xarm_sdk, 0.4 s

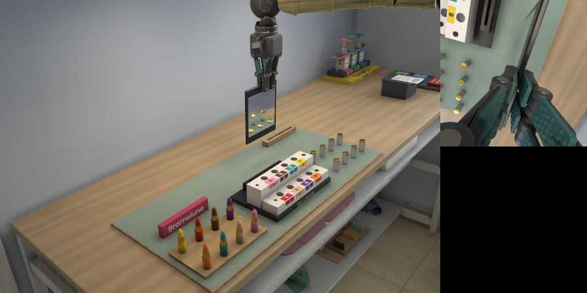R 826 -278 1123, 0 -1 -100, 100 -1 0, 6. Base. Camera 82 685 1519, 63 -64 -44, -73 -68 -5
arm.set_servo_cartesian([825.9, -277.6, 1123.4, 179.8, 0.7, 89.6])
arm.set_gripper_position(43)
base.move(0.0, 0.0, 0.0)

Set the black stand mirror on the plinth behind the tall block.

arm.set_servo_cartesian([799.5, -197.6, 1115.4, 180.0, 0.3, 89.6])
arm.set_gripper_position(0)
